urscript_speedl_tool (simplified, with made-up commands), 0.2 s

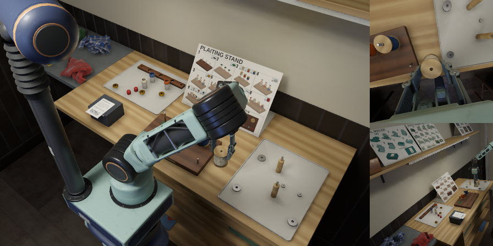R 127 944 803, 0 100 0, 84 0 -55, 55. Base. Camera 1103, -1 71 71, 100 1 0

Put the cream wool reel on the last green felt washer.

speedl(in_tool([0.079, -0.276, -0.050, 0.00, 0.00, 0.00]), a=5)
rq_move(161)
set_base([0.000, 0.000, 0.00])
